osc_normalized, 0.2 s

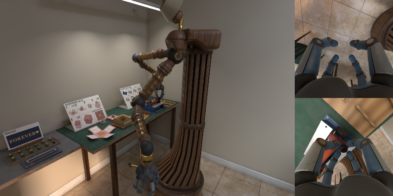R 203 -648 156, 0 0 -100, -80 60 0, 35, tips 0 -27 179, 27 0 178, -1 27 179, -27 0 179. L 256 738 -3, 0 0 -100, 52 -86 0, 59, tips 0 40 179, 39 0 179, 0 -39 179, -39 0 179. Base. Camera 190 1549 826, 8 -95 -30, -100 -8 0

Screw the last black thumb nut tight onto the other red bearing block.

[-0.002, -0.002, 0.000, -0.001, 0.007, 0.647, 0.64, 0.000, 0.000, 0.000, 0.000, 0.000, 0.000, 0.000, 0.000, 0.000, 0.000, 0.000, 0.000, -0.002, -0.001, 0.002, 0.000, 0.000, 0.000, 0.39, 0.000, 0.000, 0.000, 0.000, 0.000, 0.000, 0.000, 0.000, 0.000, 0.000, 0.000, 0.000, 0.000, 0.000, 0.000]
